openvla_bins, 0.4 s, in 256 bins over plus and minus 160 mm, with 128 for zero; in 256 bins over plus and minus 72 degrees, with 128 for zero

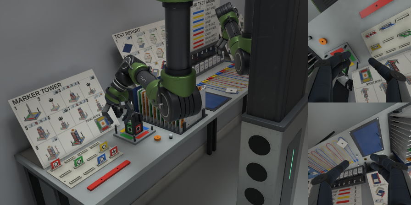R 357 -250 1537, -9 75 65, -86 27 -43, 50, tips 0 -34 145, 12 33 146, -12 33 146. L -144 69 1239, 0 85 53, -95 16 -25, 41, tips 0 30 145, 12 -29 147, -12 -29 146. Base. Camera 715, -6 -90 -43

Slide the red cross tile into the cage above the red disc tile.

128 128 128 128 128 128 100 128 128 128 128 128 128 128 128 128 115 178 116 134 104 122 84 128 128 128 128 128 128 128 128 128 128 128 128
